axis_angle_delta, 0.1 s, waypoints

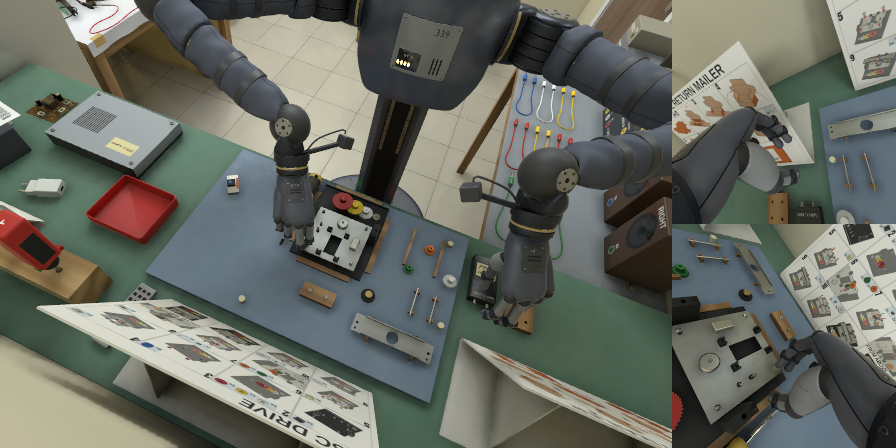R 490 -139 58, -1 1 -100, 92 39 -1, 34, tips 15 22 124, 24 70 124, 7 72 125, -10 40 66, -21 39 59. L 578 210 166, 0 0 -100, -97 -25 0, 34, tips 15 -22 124, 24 -71 126, 6 -72 126, -10 -40 66, -21 -39 59. Camera 869 -32 708, -54 -6 -84, -26 96 10

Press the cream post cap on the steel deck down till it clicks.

right position: -0.3 -0.3 -1.7; rotation: -0.43 0.90 -0.06 1.6; gripper: 3.6; thumb: 0.0 0.0 0.0; index: 0.1 0.5 0.2; ring: 0.0 0.0 -0.1; little: 0.0 0.0 0.0
left position: 0.1 -0.2 -0.1; rotation: 0.27 0.95 -0.15 0.1; gripper: 3.4; thumb: 0.0 0.0 0.0; index: 0.0 0.0 0.0; middle: 0.0 0.0 0.0; ring: 0.0 0.0 0.0; little: 0.0 0.0 -0.1
